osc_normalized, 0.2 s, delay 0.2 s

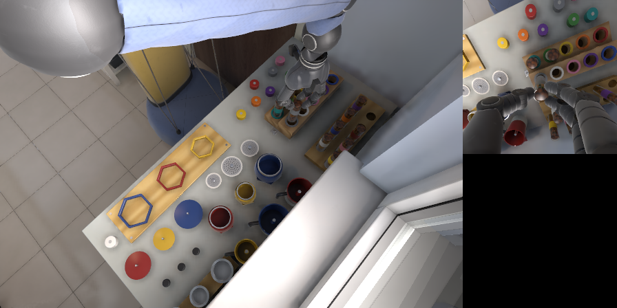R 714 -44 955, 0 0 -100, 47 88 0, 18, tips 0 -21 176, 15 18 178, -15 20 178. Base. Camera 866 -471 1655, -26 24 -94, 76 65 -4

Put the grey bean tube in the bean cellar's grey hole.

[0.002, 0.002, -0.101, 0.000, 0.000, 0.000, 0.96, 0.000, 0.000, 0.000, 0.000, 0.000, 0.000, 0.000, 0.000, 0.000, 0.000, 0.000, 0.000]
